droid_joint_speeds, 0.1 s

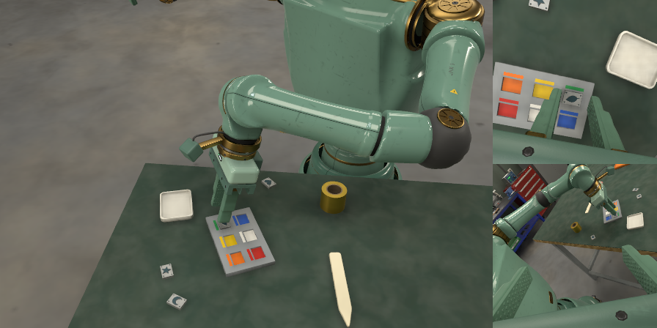R joints 72 62 -20 105 -77 101 -46, 454 -237 1148, 3 92 -40, 92 -19 -36, 110. L joints 91 33 -72 90 -142 107 -4, 617 153 888, 24 -10 -97, -41 -91 -1, 33. Torso joints 215. Camera 979 635 1457, -52 -59 -62, -74 67 -1

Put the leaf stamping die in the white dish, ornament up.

[0.00, 0.00, 0.00, 0.00, 0.00, 0.00, 0.00, 0.00, -0.17, -0.02, -0.02, -0.03, -0.06, -0.17, 0.06, 0.70, 0.000]
